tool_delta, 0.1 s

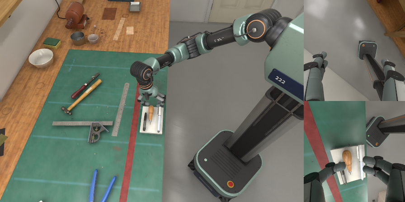R 6 826 532, 22 97 -7, 97 -22 -13, 35, tips 0 -27 129, 12 26 131, -12 25 130. L 578 548 34, 0 100 0, -65 0 76, 126, tips 0 75 145, 12 -74 147, -12 -74 147. Camera 899, 0 83 56, 100 0 0

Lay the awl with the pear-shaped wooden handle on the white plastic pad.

R509529472500500500499t500500500i500500500m500499500 L500500500500500500500
